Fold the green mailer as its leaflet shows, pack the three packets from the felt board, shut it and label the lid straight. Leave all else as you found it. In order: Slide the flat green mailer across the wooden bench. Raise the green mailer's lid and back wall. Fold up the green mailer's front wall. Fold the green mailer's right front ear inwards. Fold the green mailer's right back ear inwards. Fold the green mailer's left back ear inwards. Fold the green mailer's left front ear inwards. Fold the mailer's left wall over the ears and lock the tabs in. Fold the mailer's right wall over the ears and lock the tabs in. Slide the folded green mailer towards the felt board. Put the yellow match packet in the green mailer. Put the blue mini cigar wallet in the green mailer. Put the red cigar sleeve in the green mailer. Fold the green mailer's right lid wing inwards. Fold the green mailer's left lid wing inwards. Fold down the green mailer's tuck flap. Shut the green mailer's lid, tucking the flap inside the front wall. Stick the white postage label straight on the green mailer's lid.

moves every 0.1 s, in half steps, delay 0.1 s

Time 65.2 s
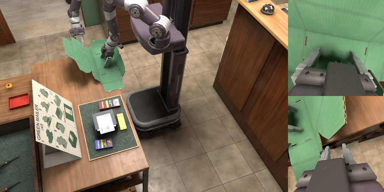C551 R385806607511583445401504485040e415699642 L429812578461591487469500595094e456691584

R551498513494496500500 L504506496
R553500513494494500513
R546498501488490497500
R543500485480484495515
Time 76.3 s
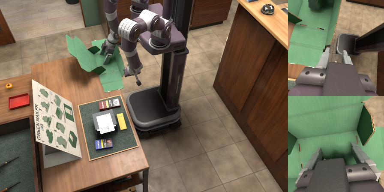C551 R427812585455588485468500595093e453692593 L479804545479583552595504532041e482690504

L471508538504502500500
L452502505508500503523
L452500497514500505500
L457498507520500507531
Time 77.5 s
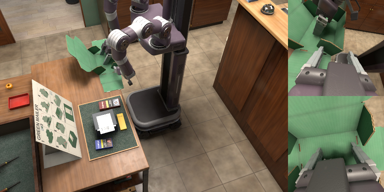C551 R427812585455588485468500595094e453692593 L460805562471553580595504531077e468707506

L495492514502502526486
L501494508496502530460
L504496502496500524470
L504498502497500512463
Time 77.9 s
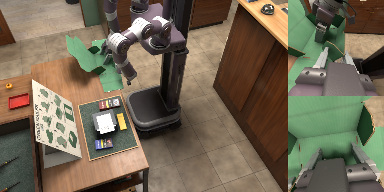C551 R427812585455588485468500595094e453692593 L459804564463546581593522530033e469711504

L502500502498500504500
hold
L502500504500500500500
hold
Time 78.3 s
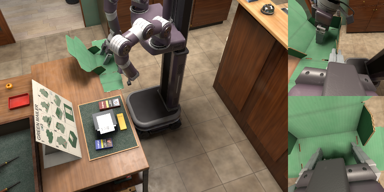C551 R427812585455588485468500595094e453692593 L459803564460545580591526531005e470712504

hold
hold
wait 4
L502500502500502494500
L502500498501502490529
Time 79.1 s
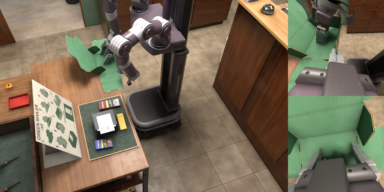C551 R427812585455588485468500595094e453692593 L459803564460545580592525531005e470711504

L503502488497500480500
L504504474492500469540
L507504458480498465524
L509502450470498466500
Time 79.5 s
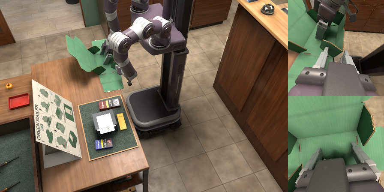C551 R427812585455588485468500595094e453692593 L460804558469557576594510531058e470704505

L508500464477498478500
hold
hold
hold
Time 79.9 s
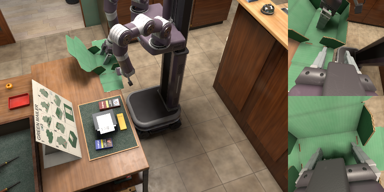C551 R427812585455588485468500595094e453692593 L461804553474566570595504532058e471698507

hold
hold
hold
L500500502
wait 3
L507496492515484485500
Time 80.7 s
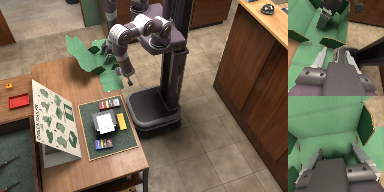C551 R427812585455588485468500595094e453692593 L461805553474566570595504532058e471698507

L511494483532468472489
L513494479538460466500
L513494479540460467490
L515492479540460467500
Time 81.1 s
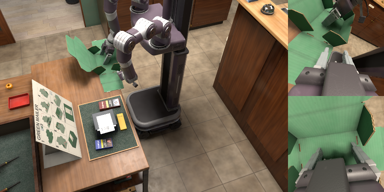C551 R427812585455588485468500595094e453692593 L464803549468553578581472552037e478704497

L515492479538460466490
L513494479538460466500
L513494479540460467490
L513492479540460467500
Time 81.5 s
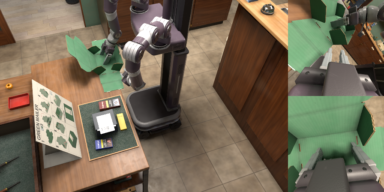C551 R427812585455588485468500595094e453692593 L467802544455539580552438559017e489712489

L513494479538460466491
L514500477540464465500
L514508473544468467494
L516520469548474469500
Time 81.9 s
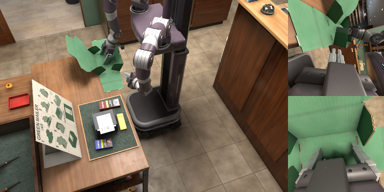C551 R427812585455588485468500595094e453692593 L470802538442527577518413545000e501719483

L516530465552478469500
L514538467550482473500
L510544473541486479500
L499554484523492485500
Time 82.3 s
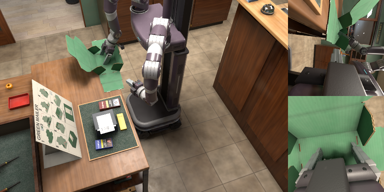C551 R427812585455588485468500595094e453692593 L474810531435512575496401512000e510735481

L486558495508496495500
L464542498
L450518497
L462504498
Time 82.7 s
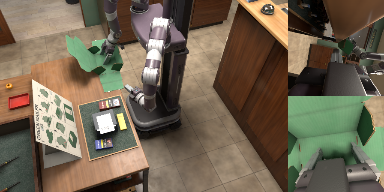C551 R427812585455588485468500595094e453692593 L467819529435510575493400507000e505745484

L484500499
hold
hold
L500484502
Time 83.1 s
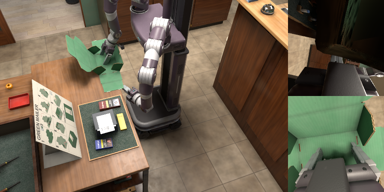C551 R427812585455588485468500595094e453692593 L465819529434510575493401508000e503745485

L500468502
L500458500
L500452500
L498440504496500496500
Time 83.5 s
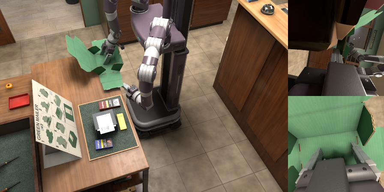C551 R427812585455588485468500595094e453692593 L465811529434511574493401508000e503737483

L489428509493500492500
L475428518487500489500
L462434530485498487525
L459444543481492483500
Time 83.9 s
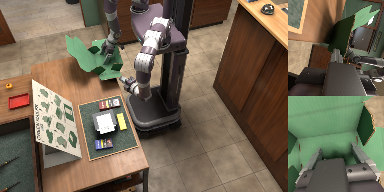C551 R427812585455588485469500595094e453692593 L460797532435523572485403517002e497716485

L462452558479488481540
R500506504 L465468572483484483530
L470486566487486491540
L486506495475500512529
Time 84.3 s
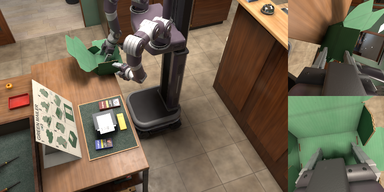C551 R427812585455588485469500595094e453692593 L453790545431540561471408527082e484701495

L501522418464516530488
L513540397472514524500
R500498502 L517548421490506507472
R502460500493500508500 L511534459
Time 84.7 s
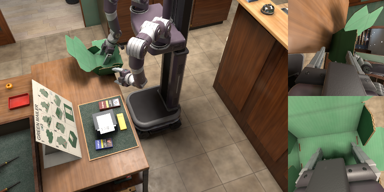C551 R427812585455588486469500595094e453692593 L454797528431540560487411545054e493706489

R502418498485496513481
R502410506485478511500
R501424518492458507477
R500440524498444506500
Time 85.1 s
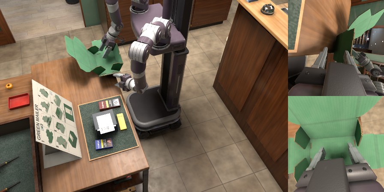C551 R428796586453583470454505589070e455679603 L455799526431541560487412545054e494707488

R500448526500436504500 L500500500
R500452526502434502500
R498458528504432500500
R494470530508432499500
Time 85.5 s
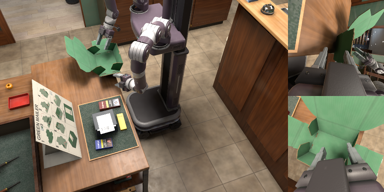C551 R427786591470583453418503558069e449669622 L455799526431541559486412545054e494707488

R490482531514434499507
R486492531520436497500
R484498533522436497510
R482502533524436498500
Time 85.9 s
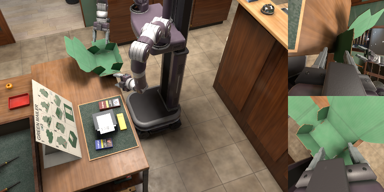C551 R424784597494589455401500513084e444665630 L455799526431541559486412545054e494707488

R482506531526438496507
R486528525533448492500
R489546519537460488503
R493546512524478494500
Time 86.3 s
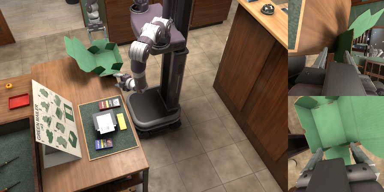C551 R421789601514596478404508474094e438669626 L455799526431541559486412545054e494707488

R499534508510494499500
R513518509
R523506510
R527506510500500496500
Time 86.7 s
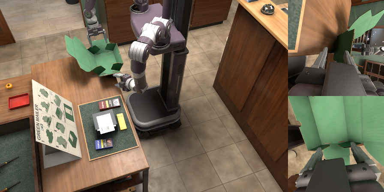C551 R423793603514597482404509472094e436672624 L455799526431541559486412545054e494707488

R527506510502500494500
R529508510503500490500
R529508510503500488500
R527510510503500486500
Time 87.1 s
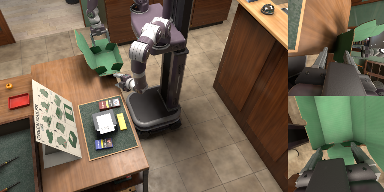C551 R428794604518597483405513472093e437672624 L455799526431541559486412545054e494707488

R525510510505502486500
R516508507
R508506505502500494500
hold
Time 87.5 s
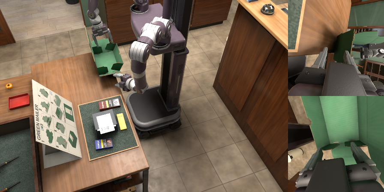C551 R431794605523596485406518472093e436673623 L455799526431541559486412545054e494707488

hold
R500510496495502512500
R501514492490502525500
R502510500495500520500
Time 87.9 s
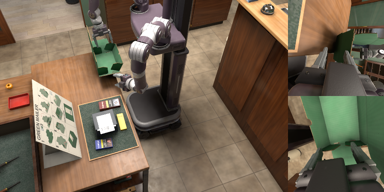C551 R431796604514597482404508472094e437672622 L455799526431541559486412545054e494707488

R500502504499500508491
R496502502
R492504499498500500493
R490504499
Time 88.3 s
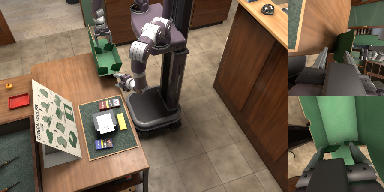C551 R430796604511598481404505472077e438672622 L455799526431541559486412545054e494707488

R492506499498500502494
R490506499500500504500
R490506499500500506493
hold
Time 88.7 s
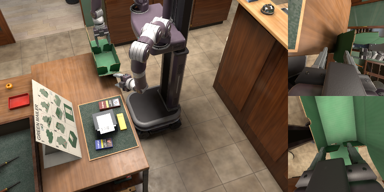C551 R429797603509598481404503472063e437672622 L455799526431541559486412545054e494707488

hold
hold
R500506500498498500500 L485468541500498502500
R500506500498496500500 L471442580500496500520
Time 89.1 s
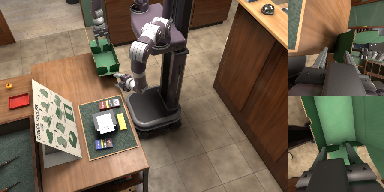C551 R428797603508598481404503471063e437673622 L454797529430540559487412545054e492705489

L465448604500496500500e427460549
R498506502500498500500e494504496 L469470606500498500522e419488551
Re500506498 L474492591496500500500
L480506569492500497504
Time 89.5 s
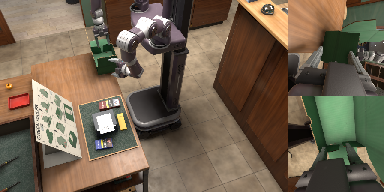C551 R428797603509598481405503470063e437673622 L446790549429542557485412546084e476700501

L483512549488500497500
L485516539484502497500
L490522529476502494500
L491524521471500490500
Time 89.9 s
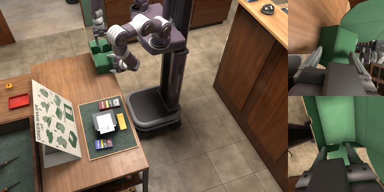C551 R428797603509598481405503469063e437673622 L443794557431551552483419556088e465700512

L493524514469500490500
Re494506498 L492522505467500490497e479474571
L488522503465500490500
L482518501463500488492
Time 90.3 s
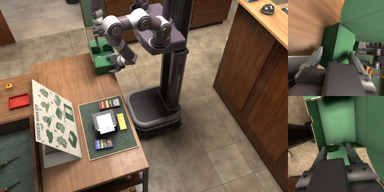C551 R428797603509598481405503470063e437673622 L441799559435566538477436573085e459696527

L482518497459500487500
L486518495455500487491
L488518493455500485500
L486518493457498485489
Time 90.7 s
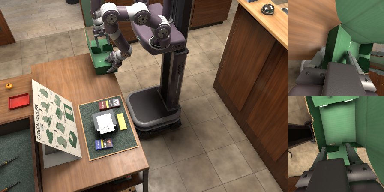C551 R428797603509598481405503470063e437673622 L437803558443580516473463589069e455689546

R500506500500500498500 L487518491457498487500
R500508500500500496492 L489518489459500487489
R500510498500500496500 L493518488465500488500
R500510498500500496486 L495516486468498492488
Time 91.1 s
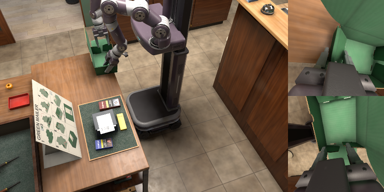C551 R428797604512598482405506469054e436673622 L435807556450586492470492595047e454689561

L491508481476498504500
L487498477481500517489
R500504498 L493496482487500513500
R500502498500500504506
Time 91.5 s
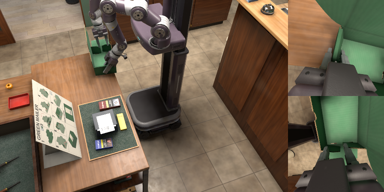C551 R428797604513598482405507470049e436674622 L433807553445582482471502596027e453692565

L499500492
R502504498 L499500490498498502490
R502504498498500502500 L501498490498498502490
L501496492496496502490
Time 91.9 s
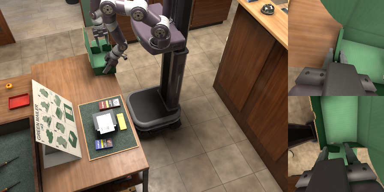C551 R428797603511598481405505469054e436673622 L433807552445581482471502596020e453693563

L502494494496496500490
L500494498496496500492
L500496498498496500492
L498498498498496500493
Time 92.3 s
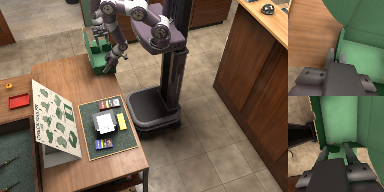C551 R428797604511598481405504469054e436673622 L433806552444581481472503596014e453692563

hold
hold
L500500496
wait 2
L500506496498494500509
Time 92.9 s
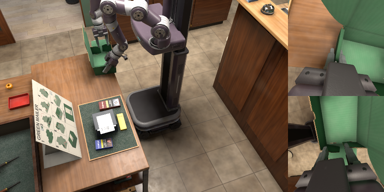C551 R428797604511598481405504469054e436673622 L433806551444581482472503596014e453692563

L500512496
L500512500500498500509
L500512500
L502512500500498500509
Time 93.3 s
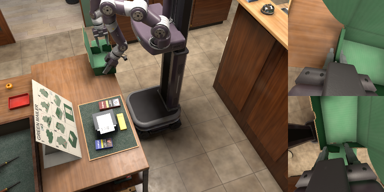C551 R428797603511598481405505469054e436673622 L433808551445581480471503596017e452694564

L502512500
hold
hold
hold
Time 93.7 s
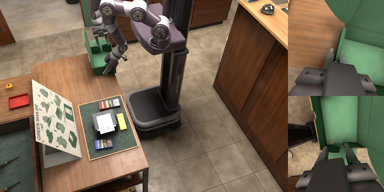C551 R428797603511598481405505469054e436673622 L433809551445581480470503595017e452695564

L500508500
L500512500
hold
L500510500498498504510
hold
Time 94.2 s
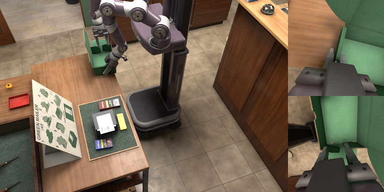C551 R428797604511598481405504469054e436673622 L433810551446582480470503595028e452695564

hold
hold
L498508500498500504500
L498506496490500501500
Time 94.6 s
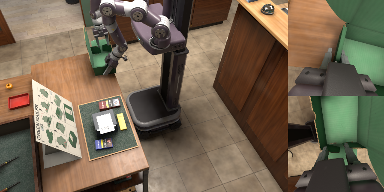C551 R428797604511598481405504469054e436673622 L433810551446582480470503595028e452695564

L500506494484500501500
L498506494
L498506498
hold
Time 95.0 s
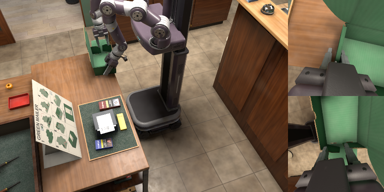C551 R428797604511598481405505469054e436673622 L434810550448582475470510595028e452695566

hold
L498498504510500507500
L495492508519500509497
L496492506513498509500
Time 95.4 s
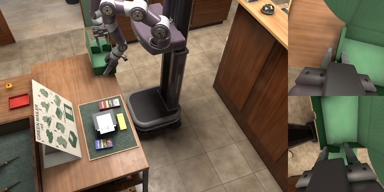C551 R428797604511598481405505469054e436673622 L433809551445581480470503595025e452694564

L500496504506500504475
hold
L500500500
R500504498500502500500
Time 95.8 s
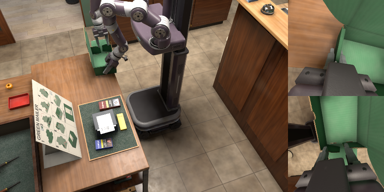C551 R428797604511598481405505469054e436673622 L433809552444581484472499596014e452695562

R500502500498504498500
R499488512493516492500
R496472526487532483491
R496472536482544475500
